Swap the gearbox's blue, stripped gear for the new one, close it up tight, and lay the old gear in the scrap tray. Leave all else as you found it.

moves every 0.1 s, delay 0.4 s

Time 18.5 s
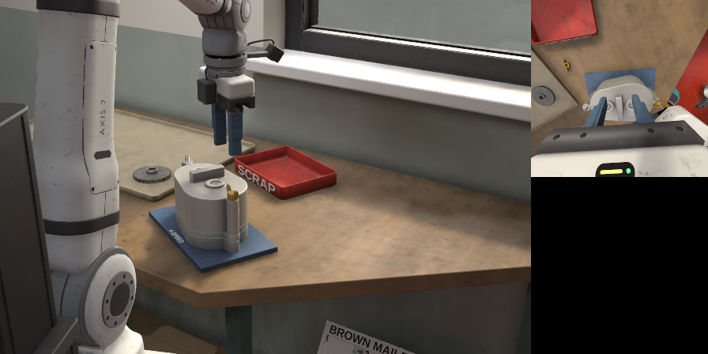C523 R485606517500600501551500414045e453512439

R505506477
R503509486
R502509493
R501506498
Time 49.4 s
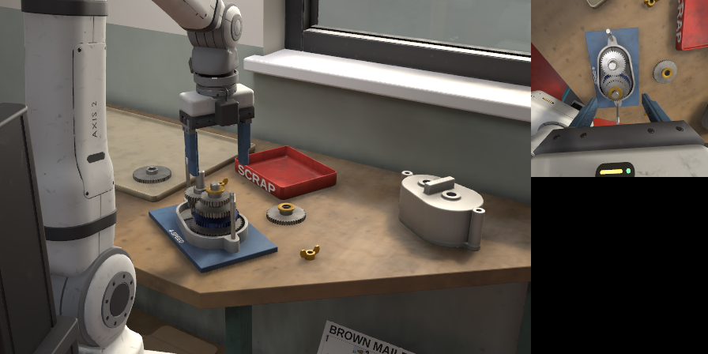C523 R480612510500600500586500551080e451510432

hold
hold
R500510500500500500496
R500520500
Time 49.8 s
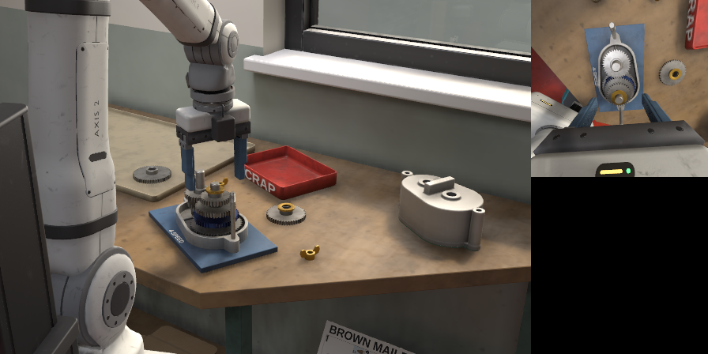C523 R480617510500600500586500551080e451511434

R500522500
R500518500
R500514500
R500510500
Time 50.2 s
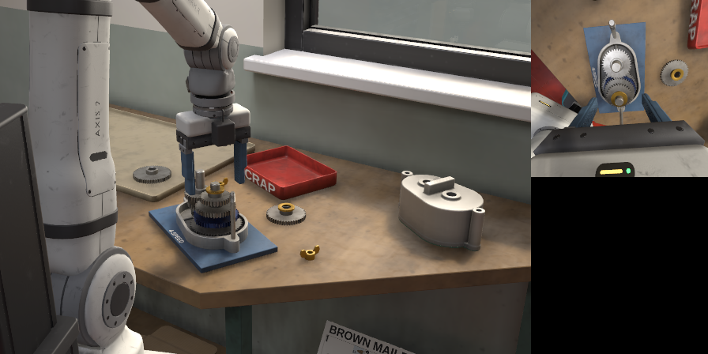C523 R479620509500600500586500551079e452511435

R500505500
hold
hold
R500500500500500500460
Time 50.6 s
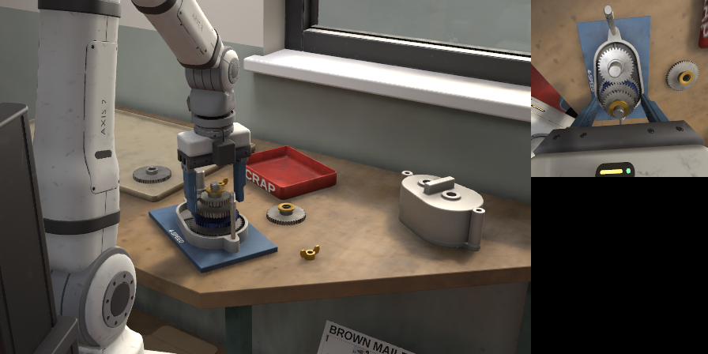C523 R480628510500600500586500551076e453512440

R500500500500500500460
R500500500500500500460
hold
R500499500500500500460
R500499500500500500490
R500499500501500499490
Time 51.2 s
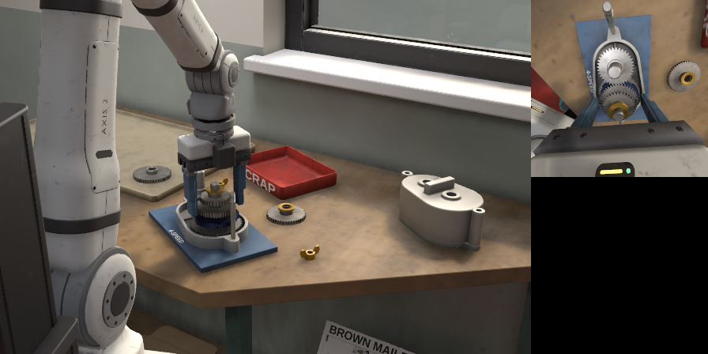C523 R480628510500600500586500551071e454512441

R500499500501500499490
R500499500500500500500
hold
hold
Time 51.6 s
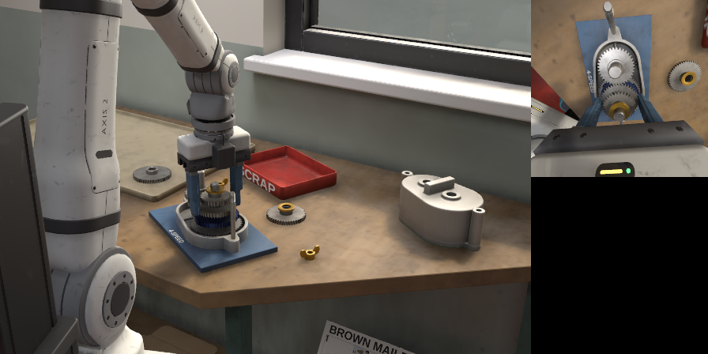C523 R479628509500600500586500551064e454512441

hold
hold
hold
hold
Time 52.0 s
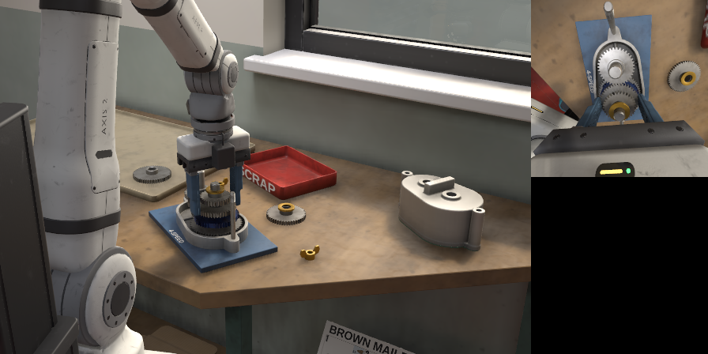C523 R479628509500600500586500551064e454512441

hold
hold
R501498500
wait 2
R500489500
R500478500
R500469500
R501463500
R505464501
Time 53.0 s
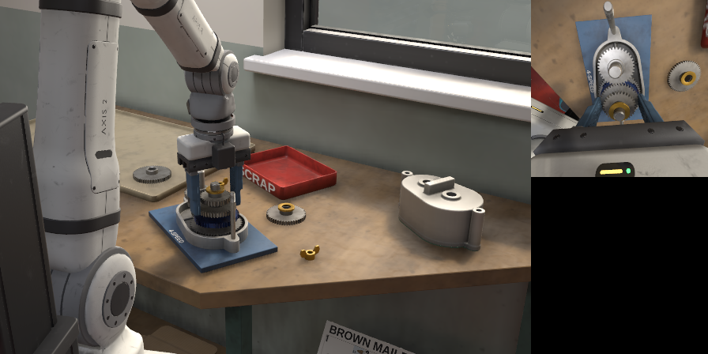C523 R479628509500600500586500551064e454512441

R513470502
R527483505
R541495508
R548504509
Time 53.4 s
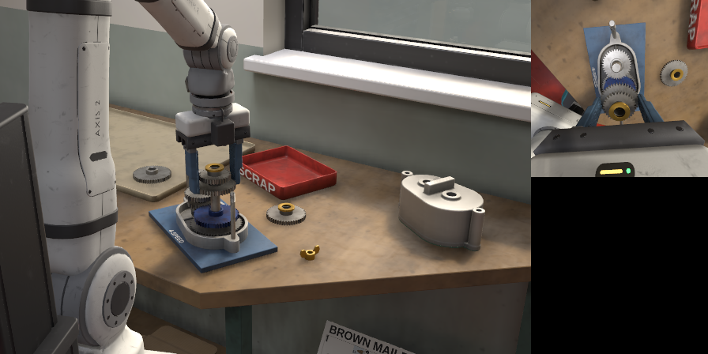C523 R479616509500600500586500551064e451511434

R548509509
R545515509
R542522508
R538529507
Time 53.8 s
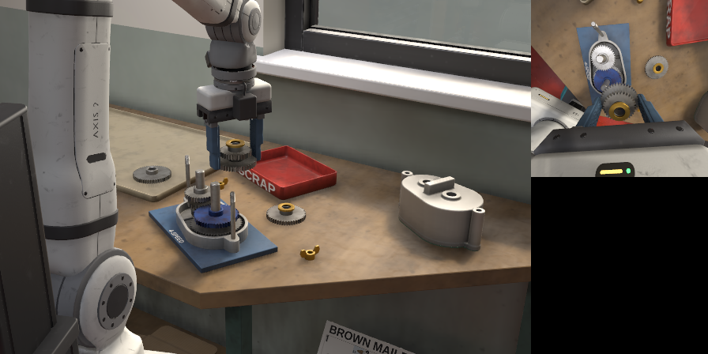C523 R491609511500600500586500551064e453511435

R534533506
R529533506
R525532505
R518529504
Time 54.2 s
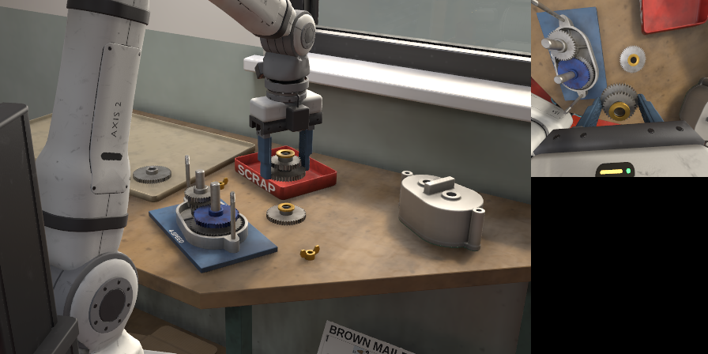C523 R511615514499600500586500551064e463514445

R511527503
R505523501
R502519500
R501513500
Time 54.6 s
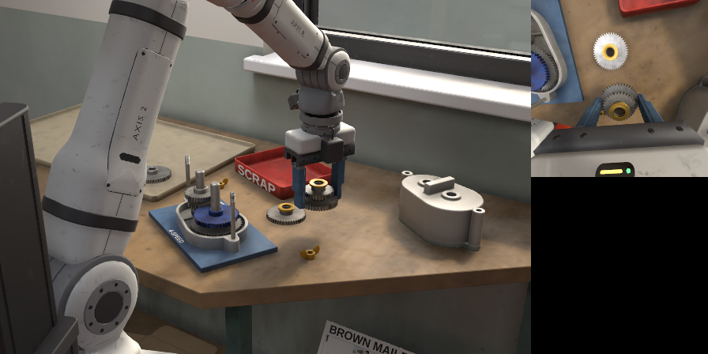C523 R524630516500600500586500551064e475520455

R500508500
R500504500
hold
hold
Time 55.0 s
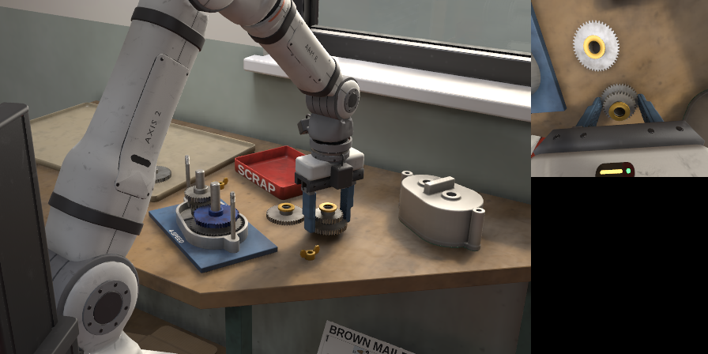C523 R527641516500600500586500551064e480524460

hold
hold
hold
R499499499
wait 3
R500501500
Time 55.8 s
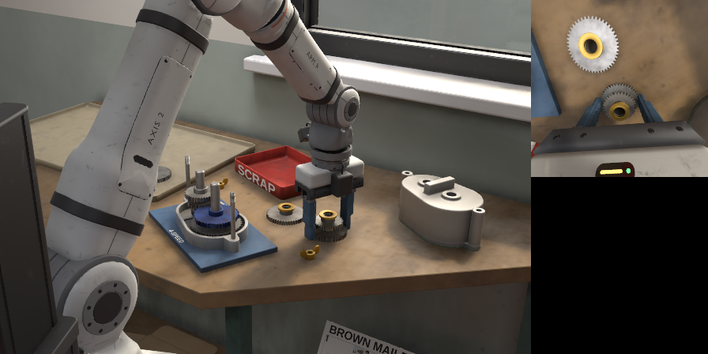C523 R527643516500600500586500551064e481525461

R500503500
R500499500
hold
hold
hold
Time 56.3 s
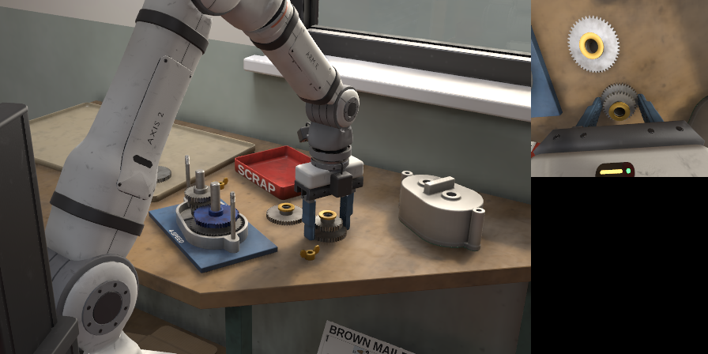C523 R527643516500600500586500551064e481525461

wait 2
R500499500500500500512
hold
R500498500
R500497500
R500496500
R500494500
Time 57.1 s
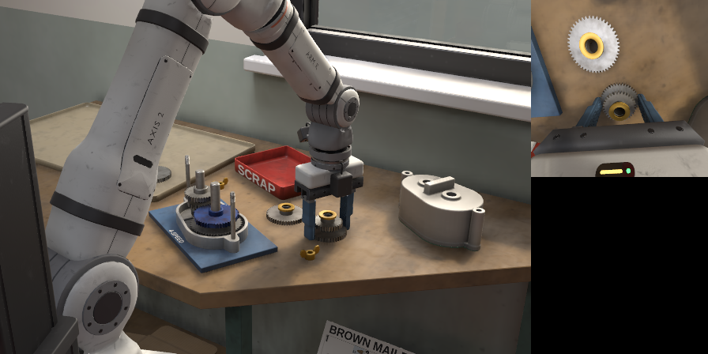C523 R527643516500600500586500551064e481525461

R500485500
R499474500
R492463500
R484457500
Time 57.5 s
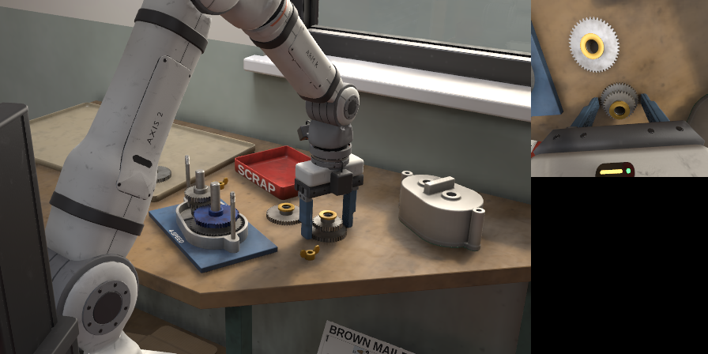C523 R527642516500600500586500551076e480525461

R473459501
R464464502
R456469503
R453474503
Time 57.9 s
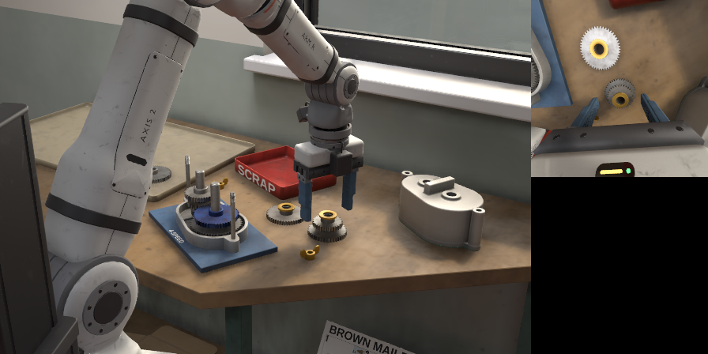C523 R526632517500600500586500551076e476521456

R450482503
R448490503
R448495503
R450497503
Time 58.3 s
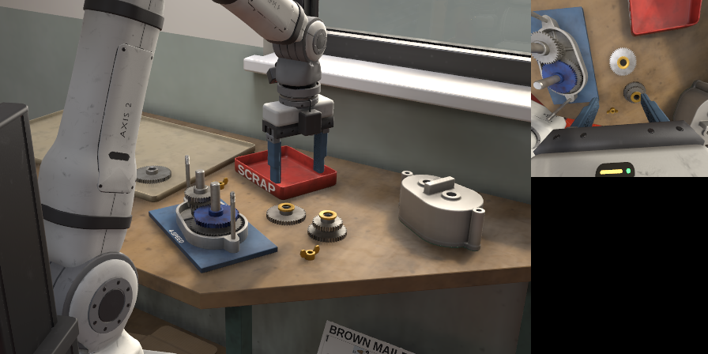C523 R511616518500600500586500551076e465515448

R456498503
R463502502
R476510502
R487517501
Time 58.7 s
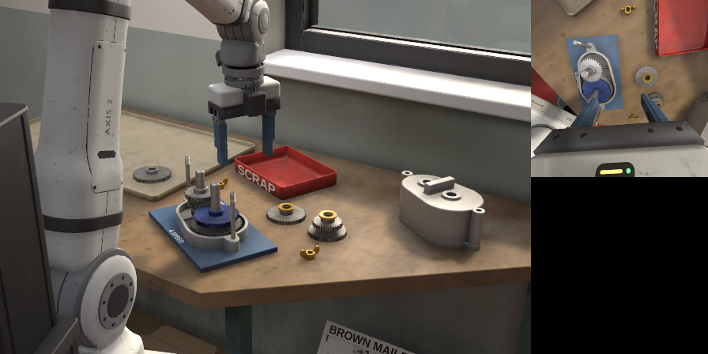C523 R489610520501600500586499551076e455512442

R495517501
R499512500
R500507500
hold
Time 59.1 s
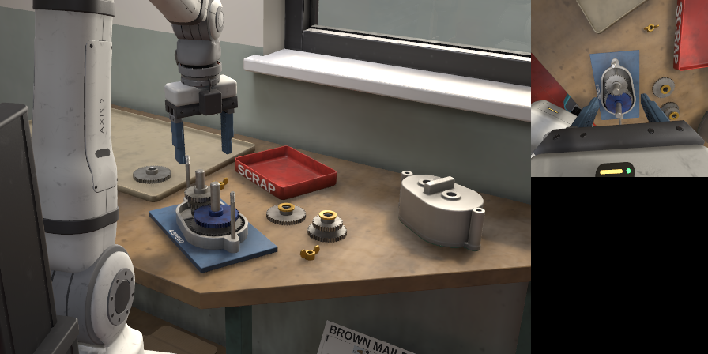C523 R473611522501600500586500551076e451512441

hold
hold
R500509500500500500488
R500519500
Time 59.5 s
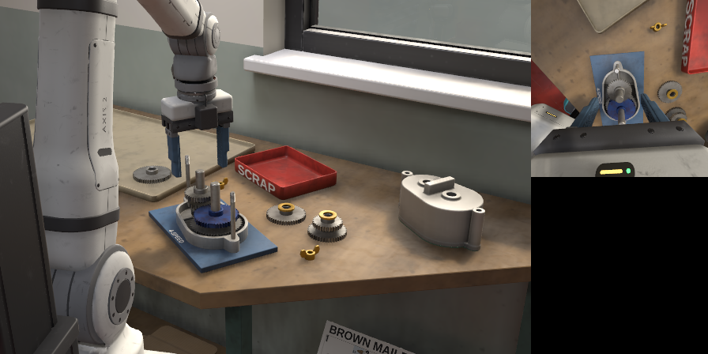C523 R472617522500600500586500551076e452512443

R500522500
R500519500
R500514500
R500510500
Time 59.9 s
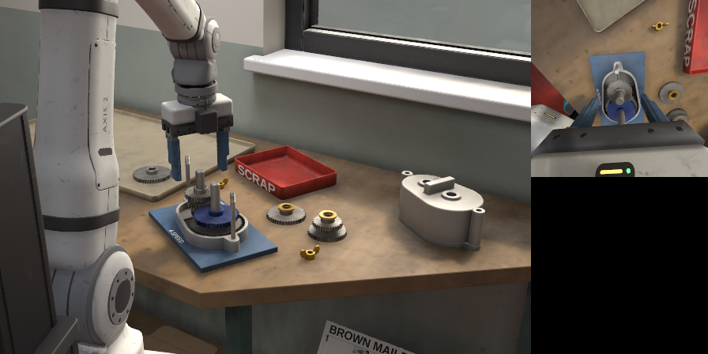C523 R472620522500600500586500551075e452513444

R500505500
hold
hold
R500500500500500500460
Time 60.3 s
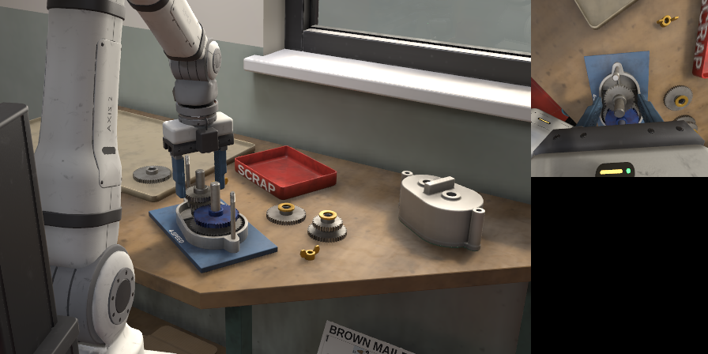C523 R472627522500600500586500551064e453514448

R500500500500500500460
R500500500500500500460
hold
R500499500500500500460
R500499500500500500490
R500499500500500500490
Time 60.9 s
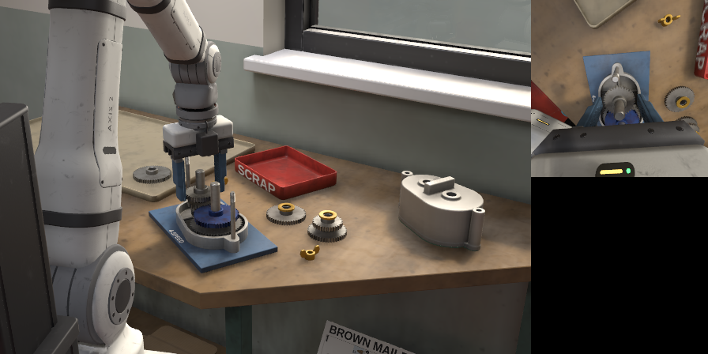C523 R472628522500600500586500551058e453514449

R500500500500500500490
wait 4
R500490499
R500479499
R500469499
R500465500
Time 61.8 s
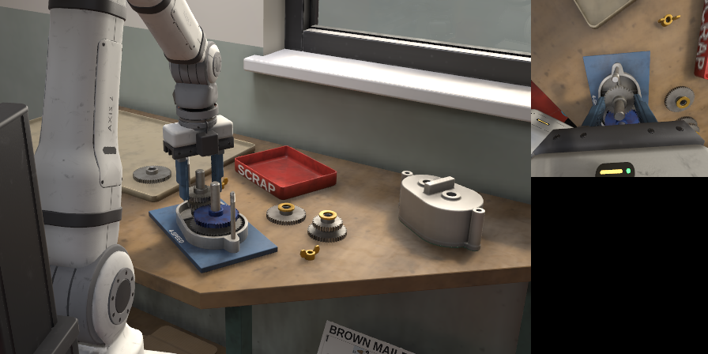C523 R472628522500600500586500551051e453514449

R496465501
R488471502
R471482506
R456493510
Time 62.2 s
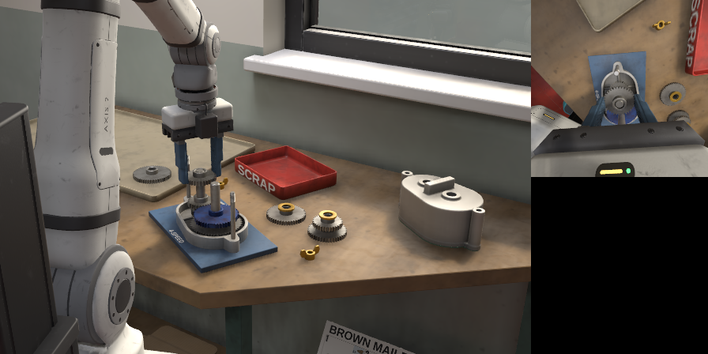C523 R472618522500600500586500551051e452513445

R450503512
R451511511
R459525509
R467538508
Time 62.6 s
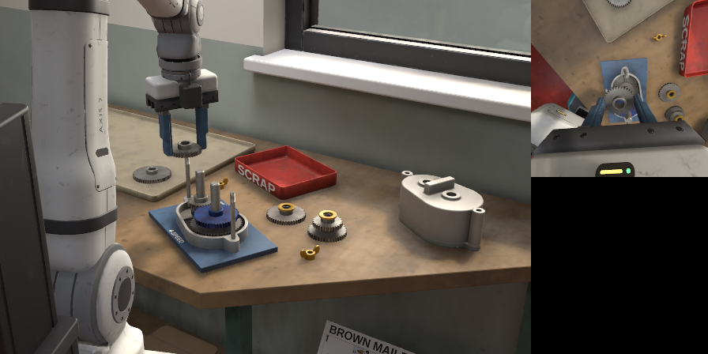C523 R463608525500600500586500551051e450512440

R474543507
R478542505
R482538503
R487533503
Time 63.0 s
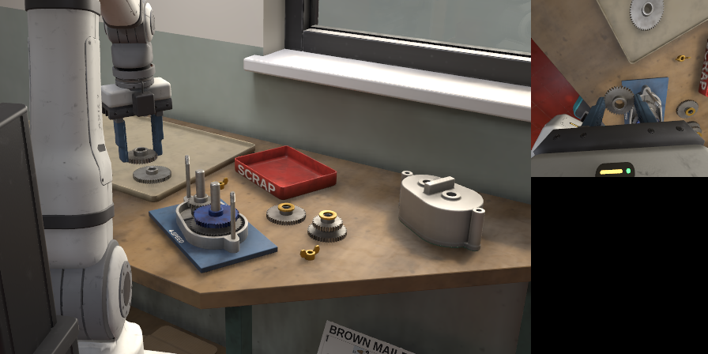C523 R444616530501600499586500551051e446513446

R493528501
R496523500
R498516500
R500510500
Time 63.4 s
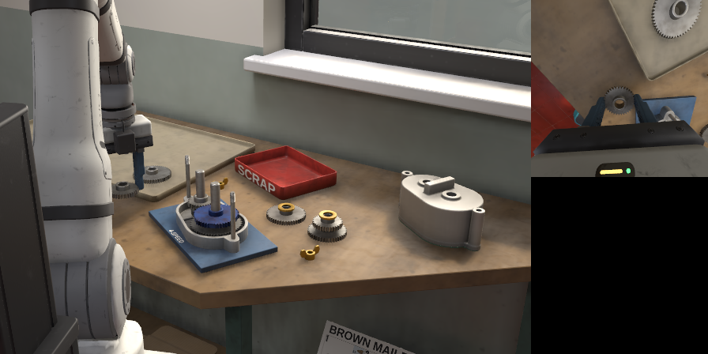C523 R435633532500600499586500551051e442517458

R501505500
hold
hold
R500500500501500500538
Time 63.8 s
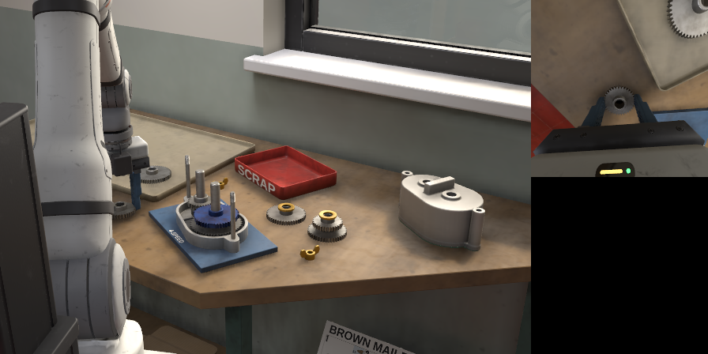C523 R433642533500600500586500551051e441520464

R500499500
R500499500500500500500
R500498500
R500496500
R500493500
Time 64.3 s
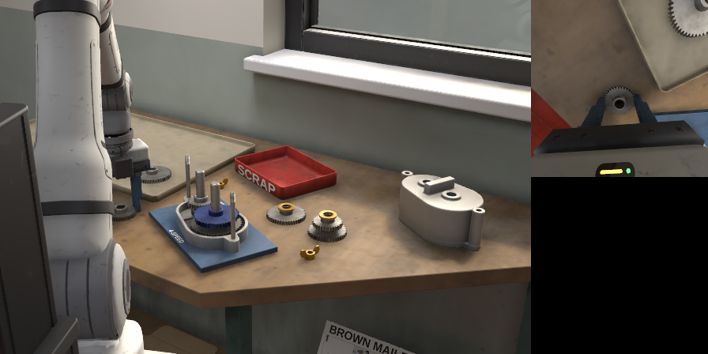C523 R434643533500600500586500551051e441520465

R500485499
R502475499
R506463497
R512455494
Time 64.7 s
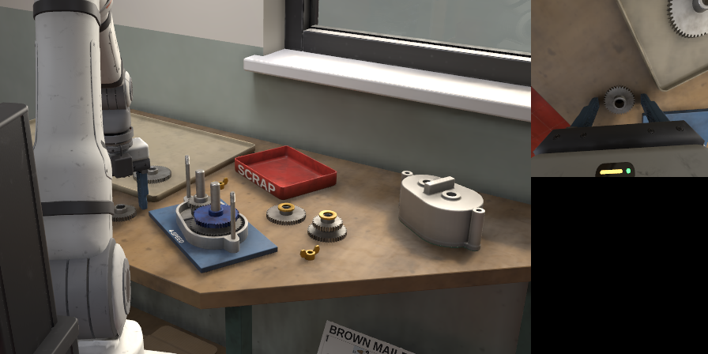C523 R434642533500600500586500551080e441520464

R517452492
R521454490
R529463487
R538475483
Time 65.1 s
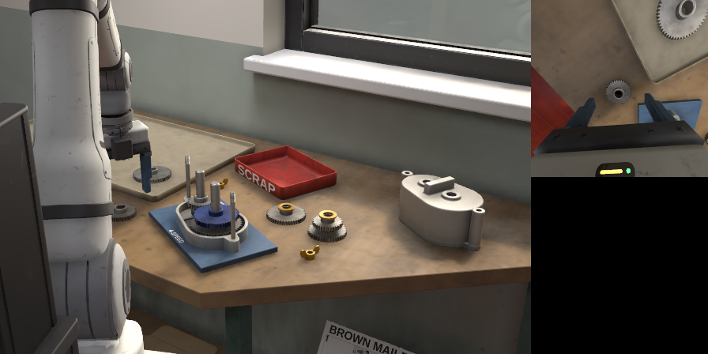C523 R435632532500600500586500551089e442517458

R545488480
R548496479
R547500478
R544501480
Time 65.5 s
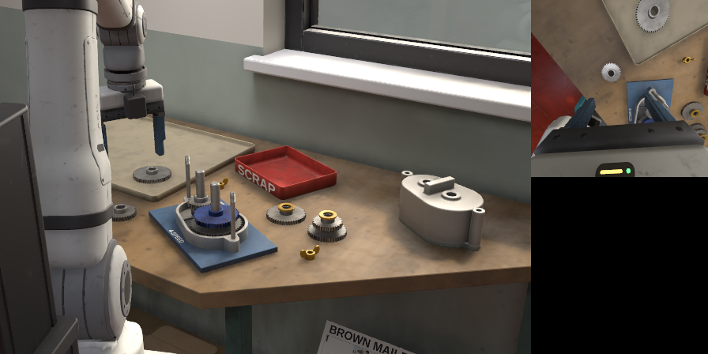C523 R444612527500600501586500551089e446512443

R539503482
R534506485
R524511490
R515515494
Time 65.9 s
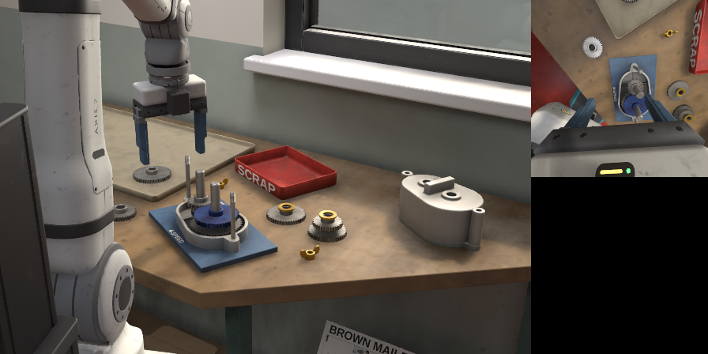C523 R464609517499600501586500551089e449511434

R507515497
R503512499
hold
R500502500
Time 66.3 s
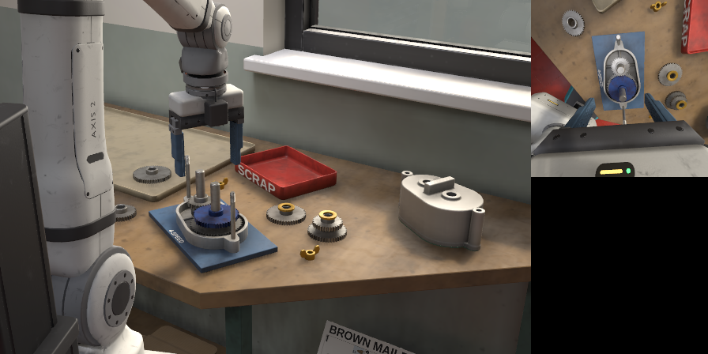C523 R478612510499600501586500551089e450510432

hold
hold
R500510500500500500497
R500520500
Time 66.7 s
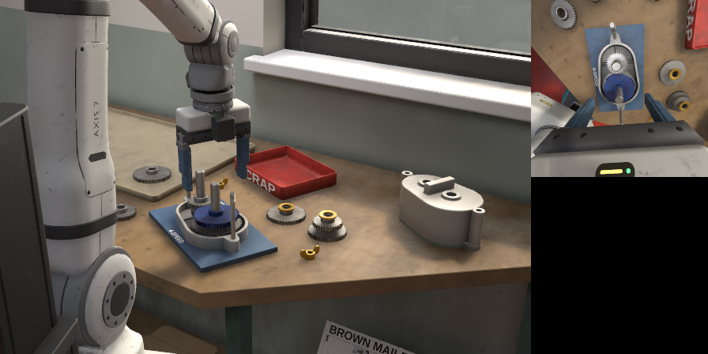C523 R480617509500600500586500551089e451511434

R500525500
R500524500
R500520500
R500516500
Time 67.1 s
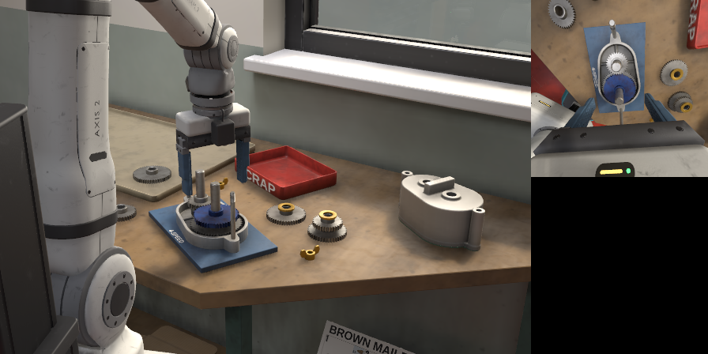C523 R479620509500600500586500551087e452511435

R500512500
R500509500
hold
R500501500
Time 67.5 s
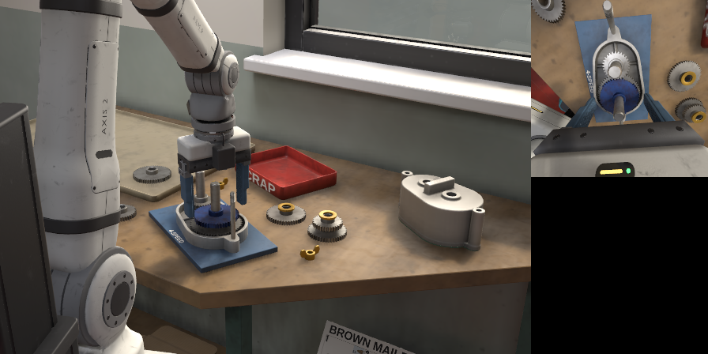C523 R479629509500600500586500551086e454512441

hold
hold
R500500500500500500460
R500499500500500500460
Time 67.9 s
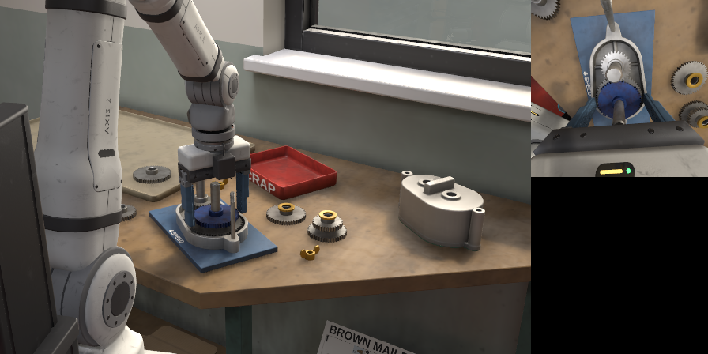C523 R479633509500600500586500551086e455513443

R500499500500500500460
R500500500500500500460
R500500500500500500460
R500500500500500500490
R500500500500500500490
R500500500500500500490
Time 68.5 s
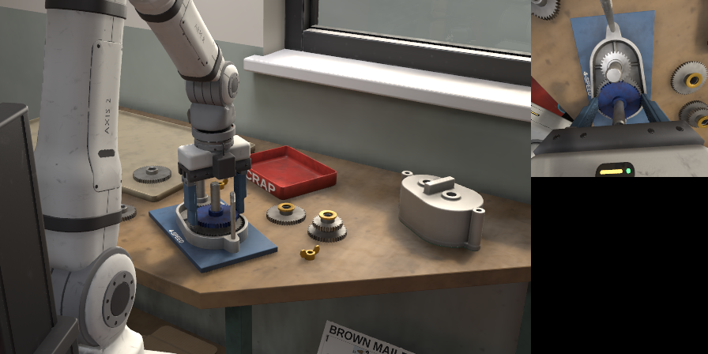C523 R479633509500600500586500551074e455513443

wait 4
R500488500
R500474500
R500459500
R501452500
R505457503
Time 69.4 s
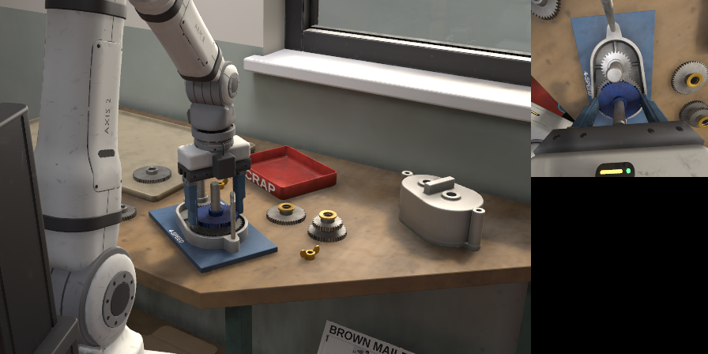C523 R479632509500600500586500551074e455513443

R511469507
R524484516
R536495523
R543503527
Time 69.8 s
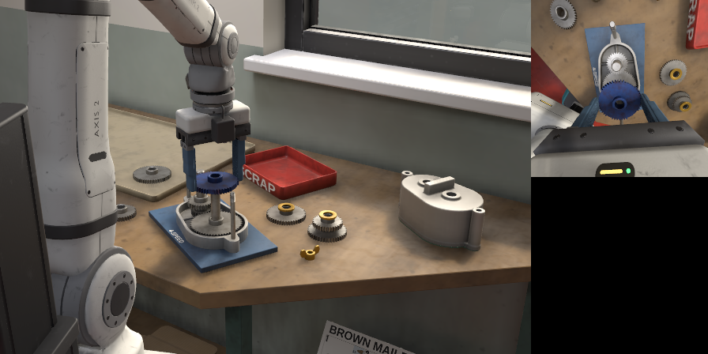C523 R480615509500600500586500551074e451511434

R543507527
R542511527
R541515527
R540520526
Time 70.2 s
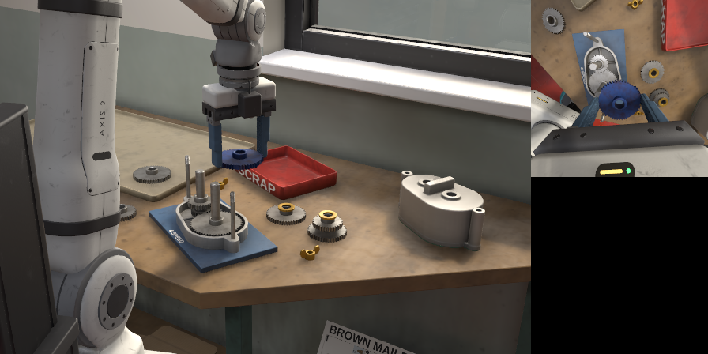C523 R492609517499600500586501551074e454511438

R538523524
R537524524
R537524524
R535525522
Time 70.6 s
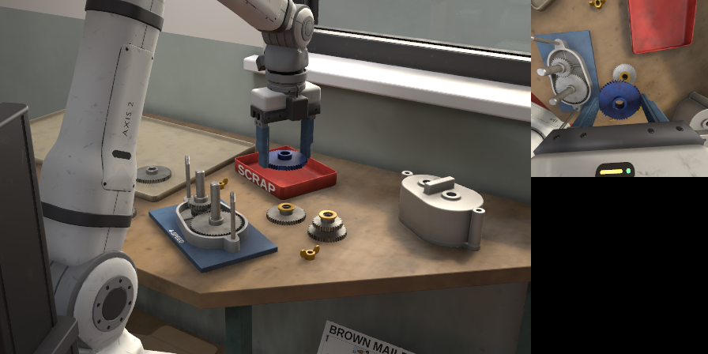C523 R511615528499600500586501551074e465517453

R531525520
R522525515
R514526510
R507524505
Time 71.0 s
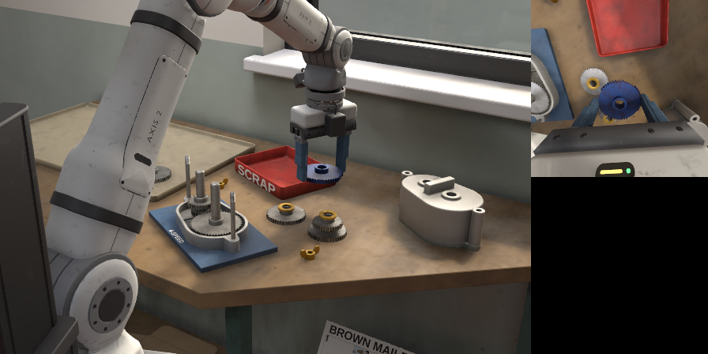C523 R527626537499600500586501551074e478527466

R503520502
R501514500
R500509499
R499504500
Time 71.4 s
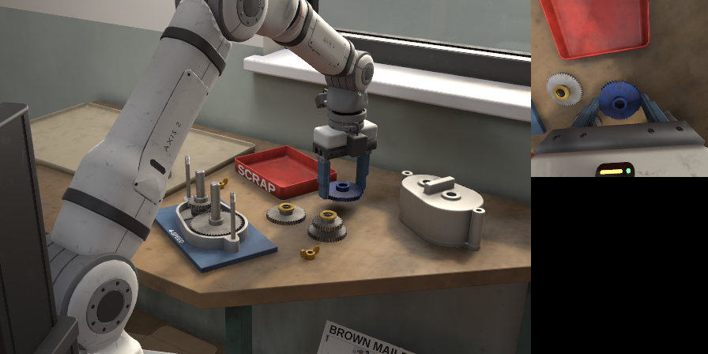C523 R536638542499600500586501551074e486536475

R499500500
hold
hold
R500500500500500500517
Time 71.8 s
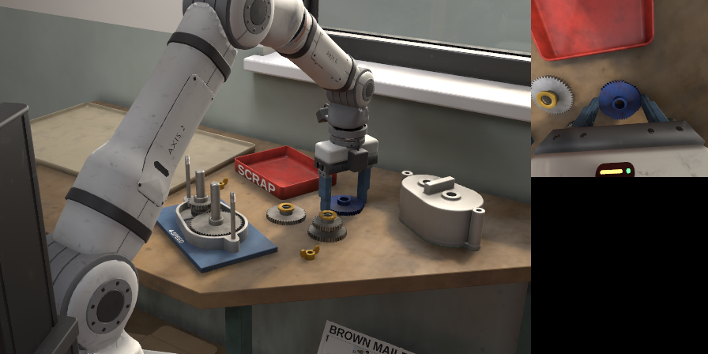C523 R537644542500600500586500551074e488539477

hold
R500499500
R500498500
R500496500
R500494500
